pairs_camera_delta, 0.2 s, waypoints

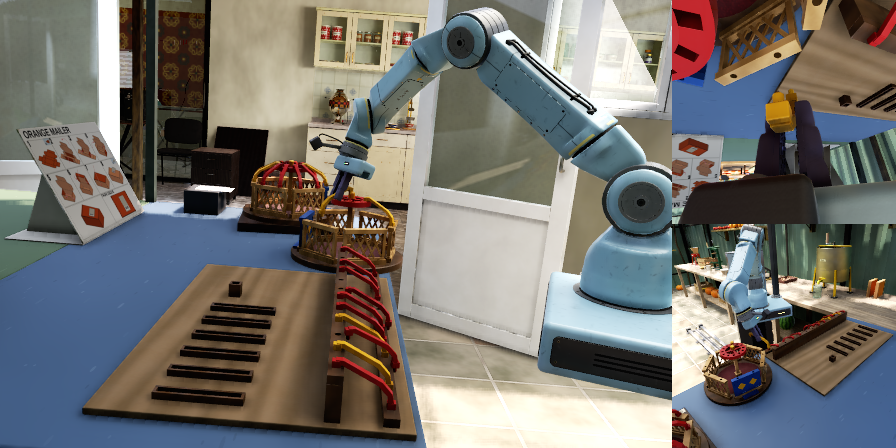R 0 -69 1342, -39 92 -1, 53 22 -82, 9. Base. Camera 393, 7 -97 -21

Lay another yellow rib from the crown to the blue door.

position x=-5 y=-14 z=+34 rotation rx=-1.2 ry=+16.1 rz=+3.5 grip=-9 | base forward=+0 left=+0 turn_left=+0.0
